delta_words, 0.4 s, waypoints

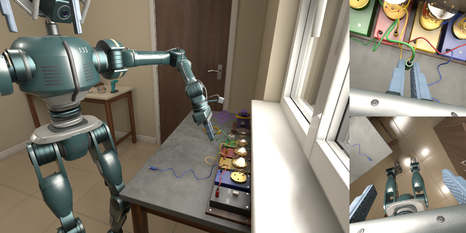R -268 -36 442, 0 100 0, -68 0 -73, 110. L 154 368 726, 37 92 -14, -32 -2 -95, 11. Base. Camera 508, 0 36 93, 100 1 0

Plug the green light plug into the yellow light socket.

R away 1 L right 29 down 18 near 56 tipnear 5 cw 1 tipright 16 close 11 B500500500
